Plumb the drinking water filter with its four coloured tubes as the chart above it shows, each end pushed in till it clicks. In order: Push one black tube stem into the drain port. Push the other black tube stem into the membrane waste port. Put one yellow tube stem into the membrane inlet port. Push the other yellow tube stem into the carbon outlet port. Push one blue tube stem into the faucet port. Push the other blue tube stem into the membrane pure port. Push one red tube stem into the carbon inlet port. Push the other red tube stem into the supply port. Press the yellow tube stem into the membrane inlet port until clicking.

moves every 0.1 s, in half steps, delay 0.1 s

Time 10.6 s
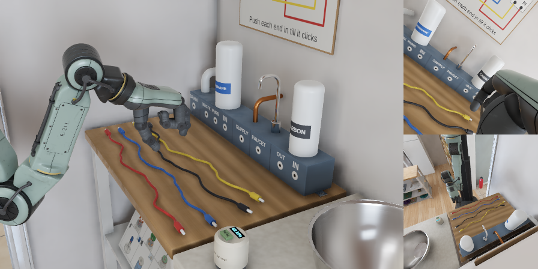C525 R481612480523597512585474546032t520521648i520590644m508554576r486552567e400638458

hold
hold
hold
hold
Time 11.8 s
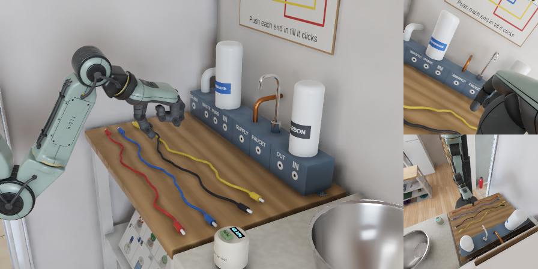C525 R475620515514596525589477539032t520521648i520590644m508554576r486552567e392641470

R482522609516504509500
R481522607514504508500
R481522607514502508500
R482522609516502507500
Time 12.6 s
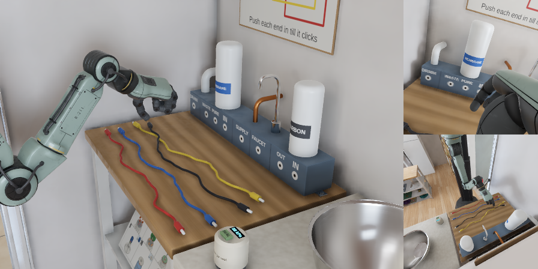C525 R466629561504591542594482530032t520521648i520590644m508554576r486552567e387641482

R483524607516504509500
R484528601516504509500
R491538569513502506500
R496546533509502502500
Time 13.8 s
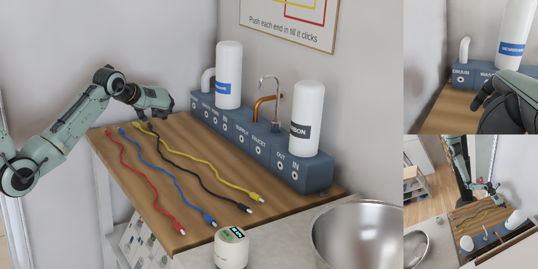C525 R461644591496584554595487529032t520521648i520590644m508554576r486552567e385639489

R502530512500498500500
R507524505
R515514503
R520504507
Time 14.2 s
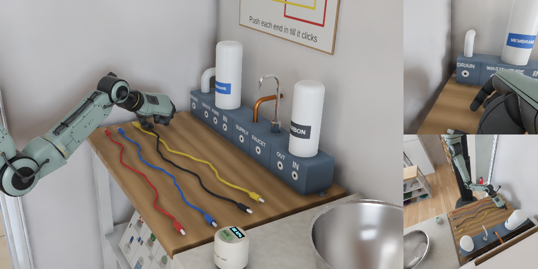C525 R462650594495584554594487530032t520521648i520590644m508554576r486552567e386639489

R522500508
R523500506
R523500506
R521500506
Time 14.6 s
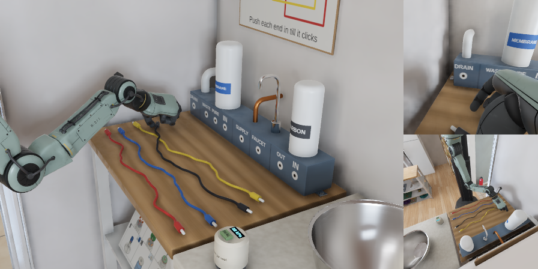C525 R468650595495584554594487530032t520521648i520590644m508554576r486552567e389637492

R513500504
hold
R500500500
hold
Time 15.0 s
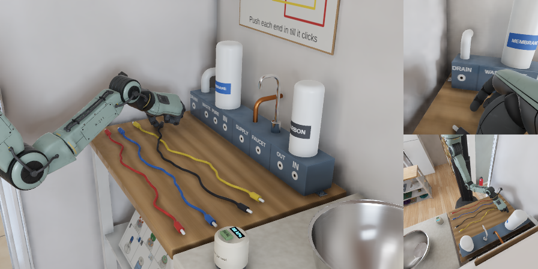C525 R470650596495584554594487530032t520521648i520590644m508554576r486552567e390637493

R500500498500504498500t500503500i500498500r500499501
R499502492500524500500t500512498i501490498m500500501r500499502
R498502488500544500500t501521496i502482496
R499500486500554498500t501518496i502484496r499500500
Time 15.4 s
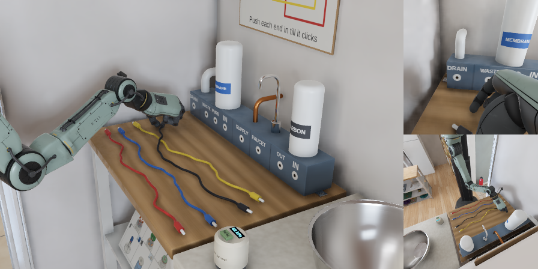C525 R470651594504584554598487514016t521532646i521580642m508554577r486551569e387638493

R500500488500546498500i501492498m500500499r500500499
R497506496500524500500t498474501i497521498m500499513r500497511
R496510503t498474496i498520493
R497512505i499515494
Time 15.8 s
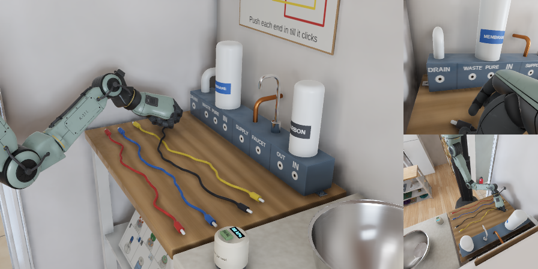C525 R470651593515584552599486493021t521529645i521584640m508552584r486548574e385638495

R495514505i501501492
R493512505t500500494i501497496
R493514503t501504489i501496497
R496514503498500502500i501496500
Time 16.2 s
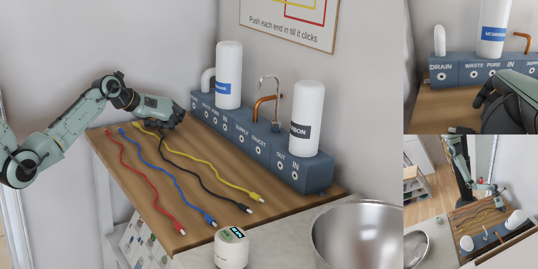C525 R469654594515584552599487493031t521521634i522588631m508553590r486548579e384638495

R498506500501500504500t501504495i501495500
R498502500501500504500t501503499i501495500
R496504499501500504500t500503500i500495500
R496504501501500506500i500495500
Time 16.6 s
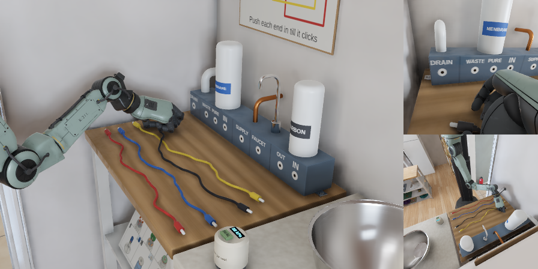C525 R468655594513584552599489493024t522525629i523583630m508553590r486548579e384638495

R496504501501500506500t500504500i500495500
R496502501499500504500t501505500i501495500
R496502499499500504500t501505500i501495500
R496504499501500504500t500504500i501495500
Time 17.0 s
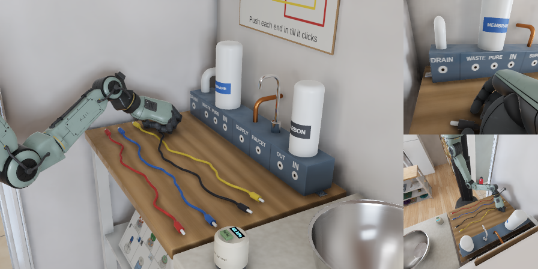C525 R467656594510585552599493493016t522530629i524577631m508553590r486548579e385638495

R496502499t499504500i500495500
R494502499500500502500t499504500i500495500
R494502501t499504500i500495500
R496502501t500504500i501495500
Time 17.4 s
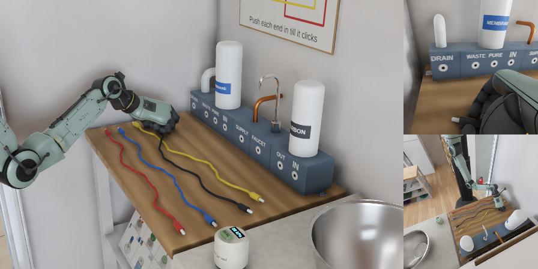C525 R466656594508585553600495493008t522535629i524571631m508553590r486548580e384638495

R496496501t500504500i501495500
R498484500t500501500i501495500
R500474500t500505498i501495497m500500499r500500499
R500470500t501512494i502489493m500500496r500500497
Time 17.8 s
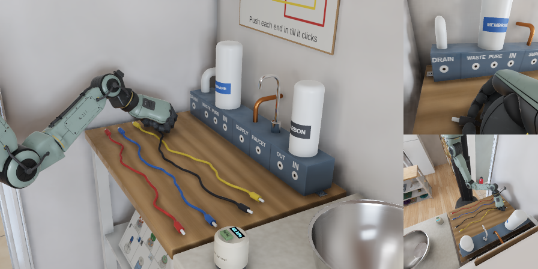C525 R465654594508585553600495493003t522537629i525566632m508553590r486548580e384638495

R500476500t502519491i503484489r500500496
Ri503484490m500500496
Rt502519491i503483490m500500496r500500497
Rm500500496r500500497
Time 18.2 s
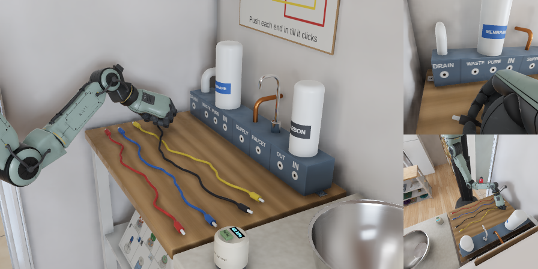C525 R465650594508585553600495493001t522539629i525565631m508553584r486548575e385637496

R500498500m500500496r500501497
Ri504483489m500500496r500501497
hold
R500498500m500500497r500501497
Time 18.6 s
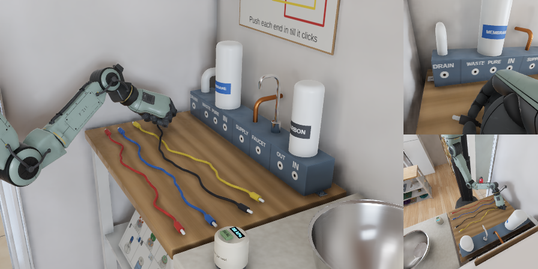C525 R465650594508585553600495493001t522539629i525565631m508553579r486549572e385637496

Rt501515493i503486491m500500497r500501497
Rt500510495i502490494m500501497r500501497
Rt501508496i502491495r500501498
Rr500502499
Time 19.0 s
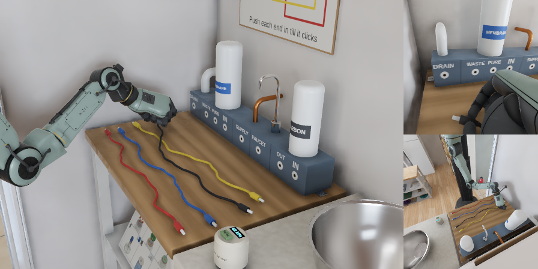C525 R465650594508585553600495493002t522539629i525565631m508554576r486550568e385637496

R502498500500502500500t501509496
R503490506503510506500
R504482511508522513500
R507472517512532520500t501510495
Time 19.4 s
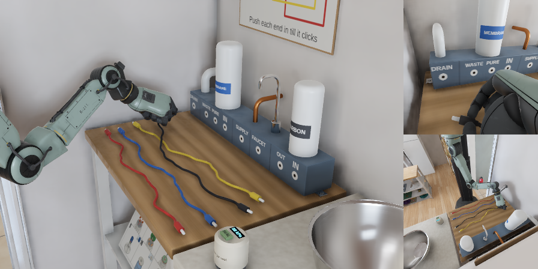C525 R466648595509584554599498487002t522539629i525565631m508554576r486552567e386636498

R510468521513540524500t501511495i502490494
R510468522515542526500t501513494i502488493
R510476522515542526500t502514493i502486491
R510484522515544526500t502516492i501485490
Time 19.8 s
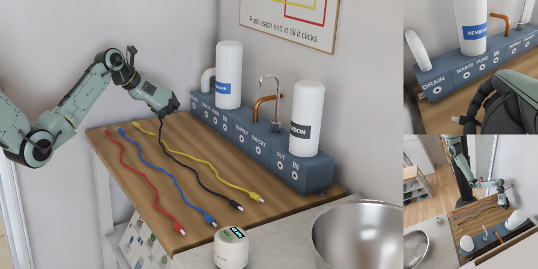C525 R468642600511579560589519459002t522539629i527565631m508554576r486552567e390631507

R508492523515544526500t502518491i502483489
R508504523515542526500
R510512522515542526500
R512514522513540526500i503483488
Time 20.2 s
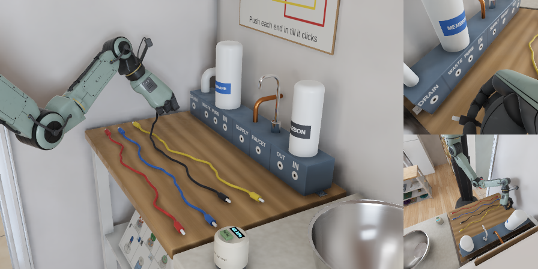C525 R470641606517574565566541437002t522539629i525565631m508554576r486552567e395623517

R516514519512536522500
R528520521509526517500
R540524527506516511500t502520490i503482488
R541518525503508506500
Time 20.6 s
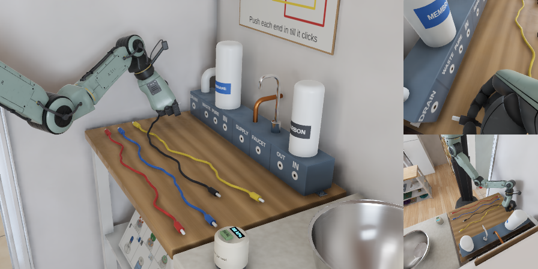C525 R475645611522572566542555427002t522539629i525565631m508554576r486552567e401615524

R534508518
R520502508500500500500
hold
Rt502518491i503482489
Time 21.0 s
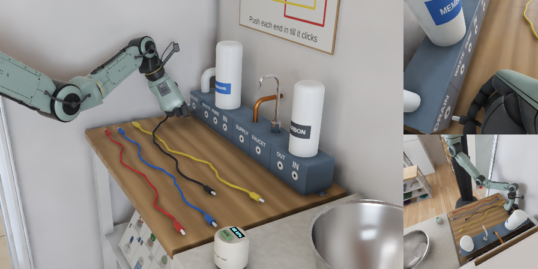C525 R481647614522571567539556427002t522539629i526565632m508554576r486552567e406608528

R500498500t502514493i502486492r500500499
Rt501510496i501490495m500501499
Ri502490494
hold
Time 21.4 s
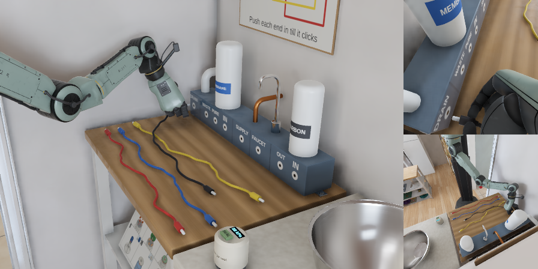C525 R481647614522571567539556427002t522539629i525565632m508555575r486552567e406608528

Rt501511495i502489494m500499501r500500501
hold
hold
hold
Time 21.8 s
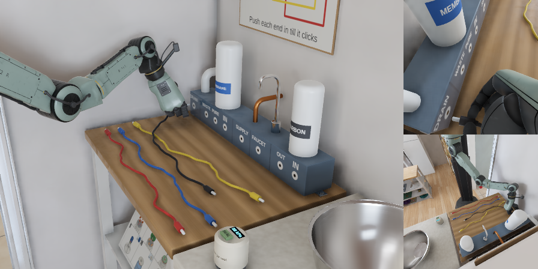C525 R481647614522571567540556427002t522539629i525565632m508554576r486552567e406608528

hold
R507502497
R517506495
R518504499
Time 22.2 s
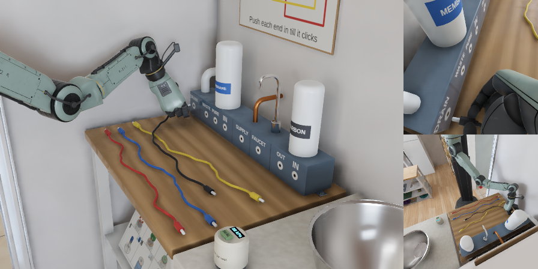C525 R483648614522571566539556427002t521539629i525565632m508554576r486552567e406608528

R513500504
R507498503
R505498503
R507500503
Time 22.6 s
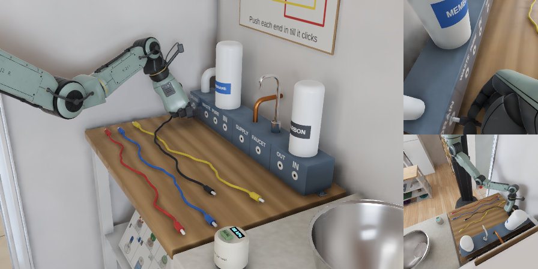C525 R485648614522571567540556427002t521539629i525565632m508554576r486552567e408606528

R507500503
Rt503513494i503487492
Rt503515493i503486491
Rt503516492i503484490
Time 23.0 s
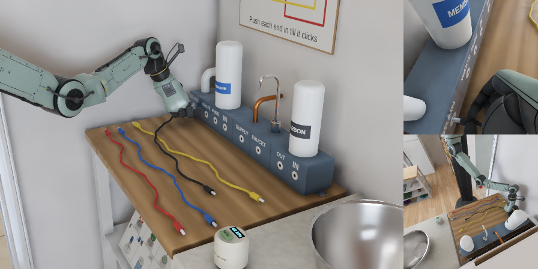C525 R485648615522571567540556427002t521539629i525565632m508554576r486552567e408605529

Rt504518491i504483489
R504498501t504520490i504481487
R497498496
R486498492t503516492i504484490
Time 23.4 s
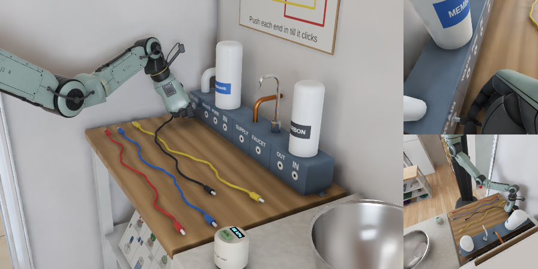C525 R486648614522571567540556427001t521539629i525565632m508554576r486552567e408606528

Rt502512495i502488493m500501499r500500499
R493500497t501510495i502490494
hold
hold
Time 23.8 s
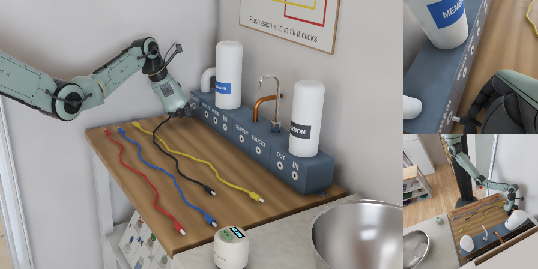C525 R484648614522571567540556427002t521539629i525565632m508555575r486552567e407607528

hold
hold
hold
hold
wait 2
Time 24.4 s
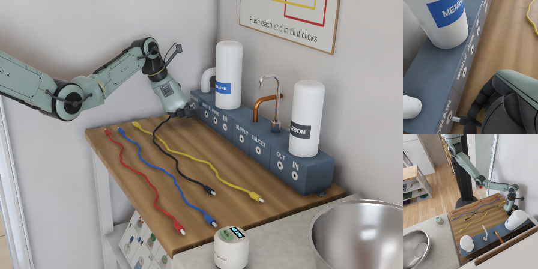C525 R484648614522571567540556427002t521539629i525565632m508555575r486552567e407607528

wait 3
R504498499
R506498499
R506498501
R504500501
R505500503
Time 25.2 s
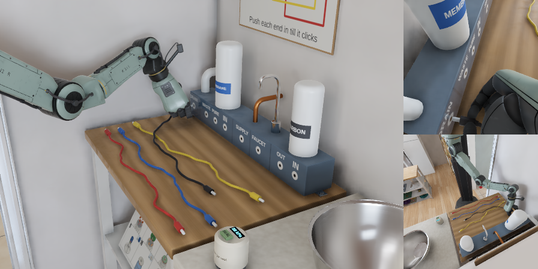C525 R485648614522571567540556427002t521539629i525565632m508555575r486552567e408606528

R507500503
R507498503
R507498503t502512495i502489494m500499501r500500501
Ri503488493
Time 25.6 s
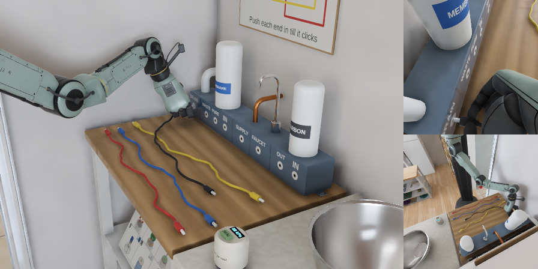C525 R486648615522571566539556427002t521539629i525565632m508555575r486552567e409605529

Rt503514494i503486492
R502498502t503516492i502484490
Rt503518491i500483489
hold
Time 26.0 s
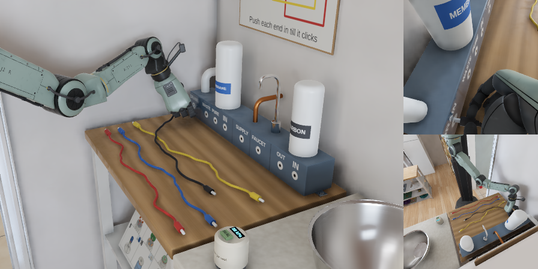C525 R486648615522571567540556427001t520539629i525566633m508554576r486552567e409605529

R500500500500504500500
R499498504497514507500t503513494i502486492m500501499r500500499
R500496508494524511500t503511495i502488493
R506496509495518507500t503513495i502487492
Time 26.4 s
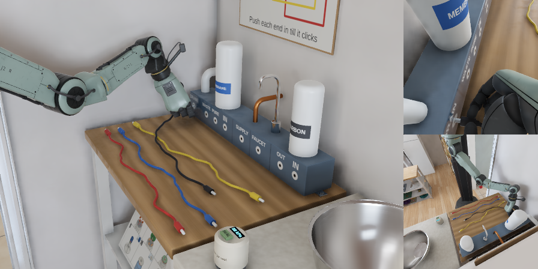C525 R486648615524572565535556425001t520539629i525566633m508554575r486552567e409603530

R514496510t504515493i502485490m500500501
R520498510t503516492i500483489r500500501
R520496510t505518491i502481487
R520498510t505520490i504480486
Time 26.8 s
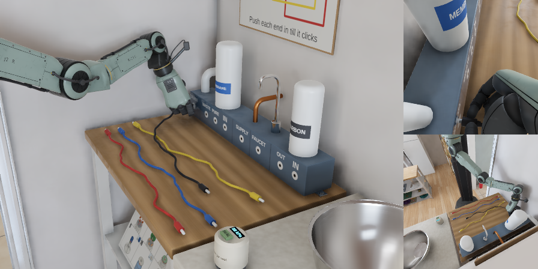C525 R488647617527574561527555421001t519540629i525566633m508555576r486552567e412593535

R520498510t506520490i505479485
hold
hold
R509498502
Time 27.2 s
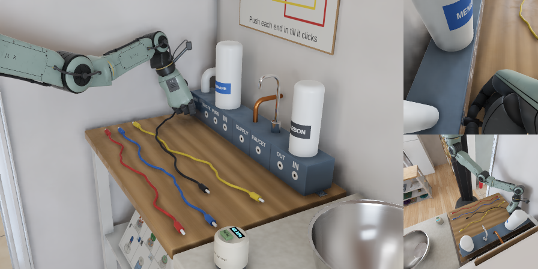C525 R489647618526575561527555421001t518540629i524566633m508555576r486552568e413591536

R504498499
hold
hold
R504498499t505515493i504483490
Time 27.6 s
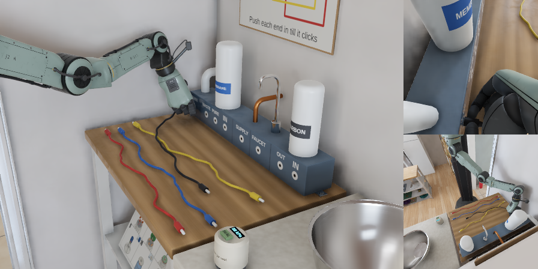C525 R489647617527574561528555421001t519540629i524566633m508555576r486552568e413593536

Rt501505498i501494497
R502498498t500499500i500501500
R499494496
R488476492t500499500i500501500
R477458488t500498500i500501500
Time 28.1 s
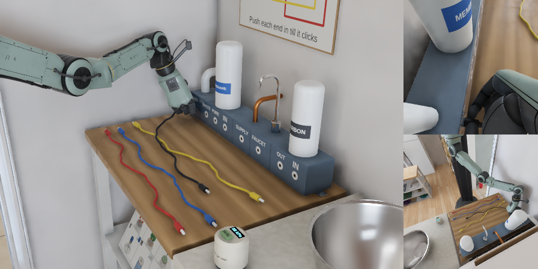C525 R489646617527574561527555421003t518539629i524568634m508555576r486552568e412595535

R476454478498498500500t500496500i500502499
R483462464492494501500t502494500i499508498m500499506r500498505
R496476448480482502500t503492500i499511498m500498509r500497508
R508492431469468500500t503495500i499508498m500498509r500497508
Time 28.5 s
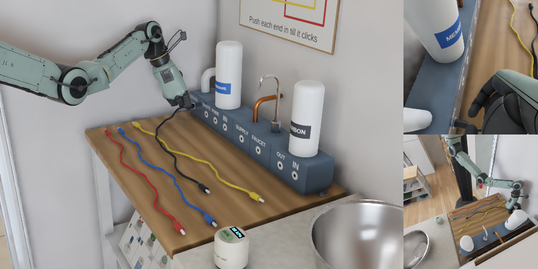C525 R485637612526576560529554421008t519535629i524571633m508554577r486552569e410599533

R515498418463462499500t502499500i500503499m500500507r500499506
R516500410461460499500t501502500m500500505r500499504
R513498408464458494500t500503500
R513502406466456490500t500503500
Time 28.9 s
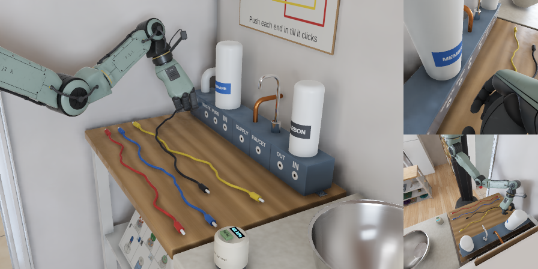C525 R487637594512589544551533420015t522532629i523578631m508553588r486549578e411605527

R513502406463456489500r500500501
R513502408460458491500
R512502410457462496500
R511502408455464498500
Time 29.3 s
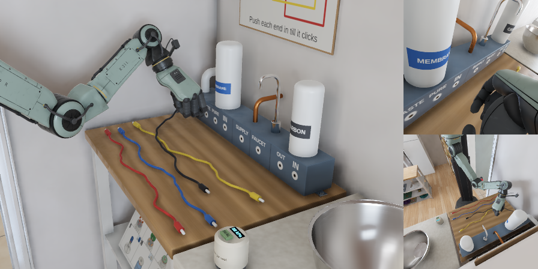C525 R490637573508597522576509436012t522535629i523578631m508552589r486548580e409616517

R512502410454466503500
R514502410454468506500
R514502410456466504500
R509506409460464501500
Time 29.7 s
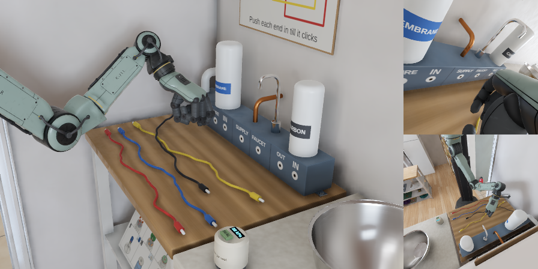C525 R493637551504599490591492459012t522535629i523578631m508552589r486548580e408621510

R509504409461462499500
R509504409461460499500
R507506409459460499500
R507506407461462499500
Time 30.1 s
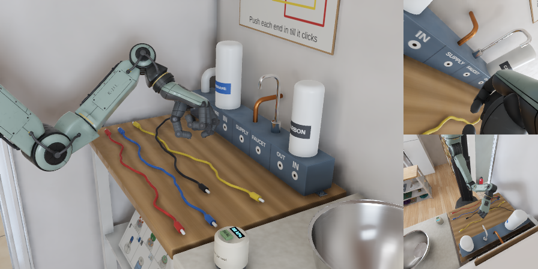C525 R495638530511592463598484491012t522535629i523578631m508552589r486548580e403629499

R507506407461462499500
R507506407461460497500
R507508417461460497500
R505512430463464499500
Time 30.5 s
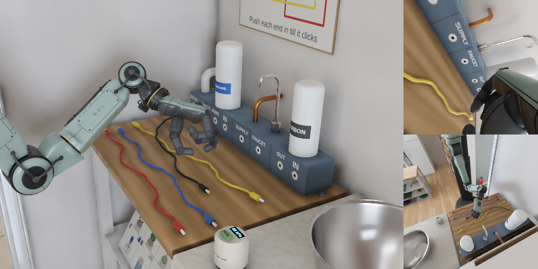C525 R498638509527578443596486526012t522535629i523578631m508552589r486548580e394638486

R501530453469470500500
R499544474477476498500
R500532488486486499500
hold
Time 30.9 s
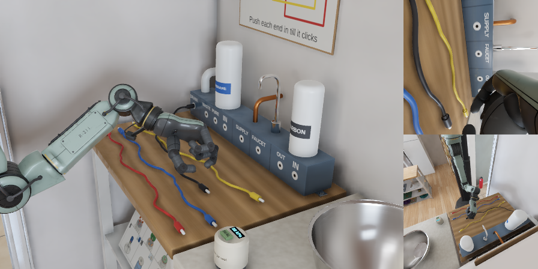C525 R499645497543562434586495551012t522535629i523578631m508552589r486548580e383643475

hold
hold
hold
R505518495497498507500
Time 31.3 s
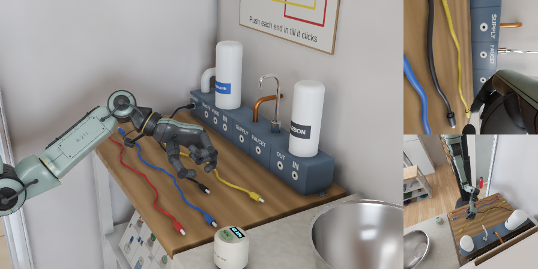C525 R499645497544561434585495552012t522535629i523578631m508552589r486548580e383643475

R512536490494496511500
R510538490496496509500
R505530495
R502526498
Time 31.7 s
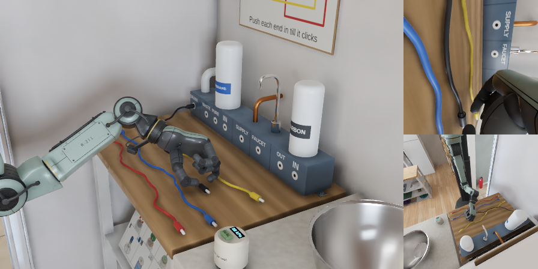C525 R501652495541562433584502554012t522535629i523578631m508552589r486548580e384643475

R500522500
R500514500
hold
hold
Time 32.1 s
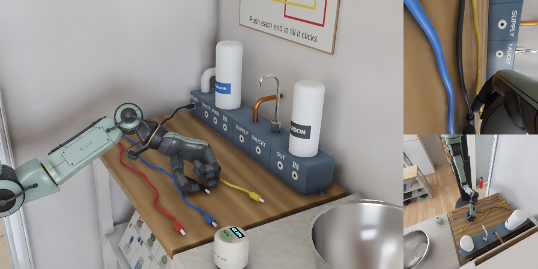C525 R501655495542562433584501554012t522535629i523578630m508552589r486548580e383643474

Rt500502500i500497500
Rt500504500i500495500
hold
Rt500503500i500495500
Ri501495500
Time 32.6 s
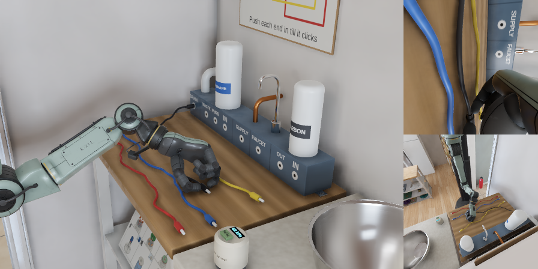C525 R501655495542562434584501554007t522538629i523576631m508552589r486548580e383643474

Ri501494500
Rt500502500i501494500
Rt500502500i501494500
Rt500503500i501494500
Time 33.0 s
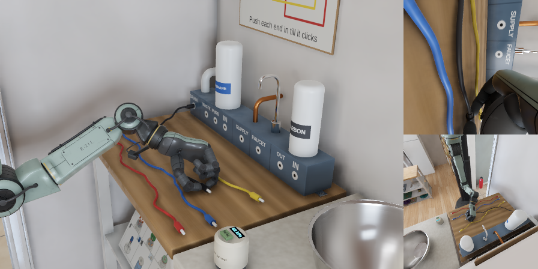C525 R501654495542562434584501554003t522540629i524572632m508552589r486548580e383643474

Rt500500499i500498499
Rt501506496i502493495m500500498r500500498
Rt502512493i503487492m500500496r500500496
Rt502516492i503483491
Ri503484491m500500496r500500496
